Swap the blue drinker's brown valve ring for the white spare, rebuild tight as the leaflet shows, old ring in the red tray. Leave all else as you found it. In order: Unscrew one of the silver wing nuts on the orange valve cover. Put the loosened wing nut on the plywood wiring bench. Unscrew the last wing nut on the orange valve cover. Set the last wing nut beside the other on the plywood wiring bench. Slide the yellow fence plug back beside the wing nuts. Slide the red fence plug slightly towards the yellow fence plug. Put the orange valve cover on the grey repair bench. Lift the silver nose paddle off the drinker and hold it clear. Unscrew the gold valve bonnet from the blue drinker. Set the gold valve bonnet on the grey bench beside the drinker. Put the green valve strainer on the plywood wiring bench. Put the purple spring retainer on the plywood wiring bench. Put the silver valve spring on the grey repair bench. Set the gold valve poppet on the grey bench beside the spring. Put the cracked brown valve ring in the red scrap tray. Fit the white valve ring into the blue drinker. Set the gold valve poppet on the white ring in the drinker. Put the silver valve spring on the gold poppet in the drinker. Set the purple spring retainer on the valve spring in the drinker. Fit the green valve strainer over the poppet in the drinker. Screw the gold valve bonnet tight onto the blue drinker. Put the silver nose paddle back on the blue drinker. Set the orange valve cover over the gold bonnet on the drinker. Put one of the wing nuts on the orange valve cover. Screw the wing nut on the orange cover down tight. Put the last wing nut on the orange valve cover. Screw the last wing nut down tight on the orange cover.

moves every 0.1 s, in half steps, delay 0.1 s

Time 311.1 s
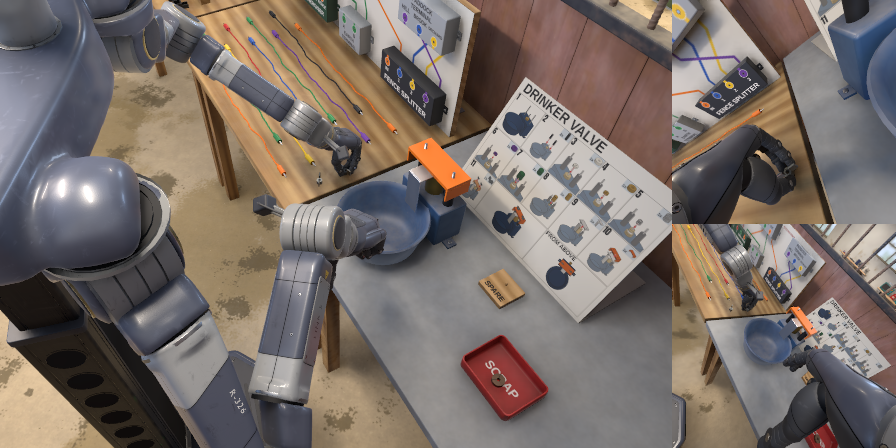C551 R504689385500600500553500585096t516488623i524605624m506606626r490540566l479540559e481665290 L506743492500600501424500435007t515466624i524445626m506444625r490460566l479461559e420656501

Lt502483494r500500497l501500497
L498494499i498509497r500500497l501499498
L498480499m500508496l501499498
L498460499t501490497i498506498m500506497r500500497l500500498
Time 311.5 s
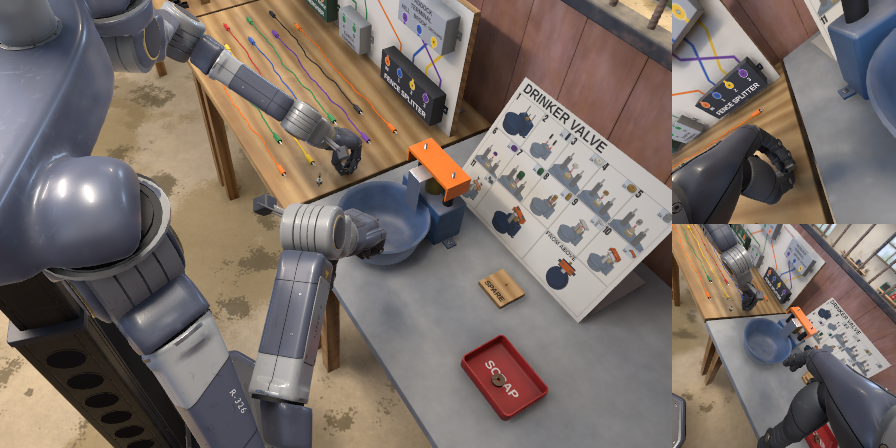C551 R504689385500600500553500585096t516488623i524605624m506606626r490540566l479540559e481665290 L505742492500600500424500435004t515464623i525446625m506444625r490460562l479460556e420656501

L498444499r500500497l500500498
L498428499l500500498e497456523
L500412500i498505498m500506498r500499497l500499498e498446525
L501402498e498442525
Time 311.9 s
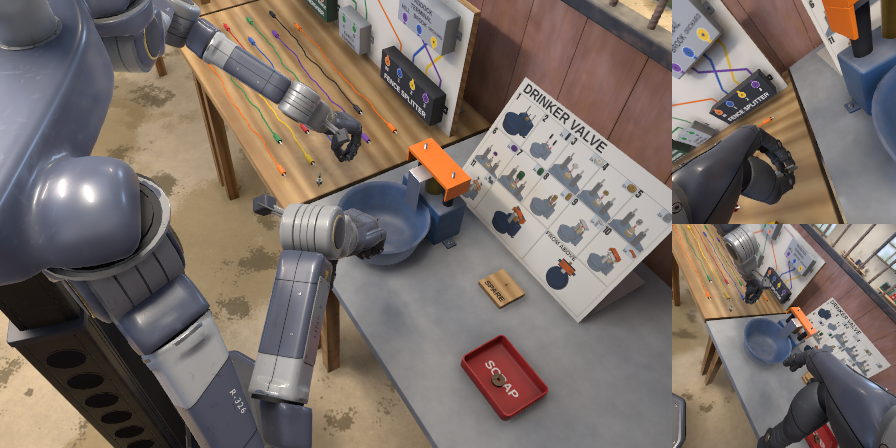C551 R504689385500600500553500585096t516488623i524605624m506606626r490540566l479540559e481665290 L505729492500600501424500435004t515465624i524447625m506444625r490460559l479460553e418649504

L504398495t502487496i498506498m500507497l500499498e500444522
L511400489t502486495r499499499e510446517
L523406481t502484495i498508497m499509496l500499499e527450513
L538416470500514500500t501487495i498507497m499508496r500499499e539452509
